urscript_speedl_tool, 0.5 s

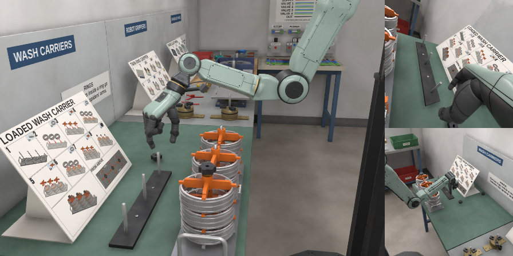R -105 431 1045, 0 100 0, -82 0 -57, 35, tips 19 19 148, 19 94 150, 8 53 89, -13 49 79. Base. Camera 543, -1 35 94, 100 2 0

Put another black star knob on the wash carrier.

speedl(in_tool([-0.158, -0.038, 0.096, 0.00, 0.00, -0.13]), a=5)
rq_move(176)
set_thumb([0.000, 0.000, 0.000])
set_index([0.000, 0.000, 0.000])
set_middle([0.000, 0.000, 0.000])
set_ring([0.000, 0.000, 0.000])
set_base([0.000, 0.000, 0.000])
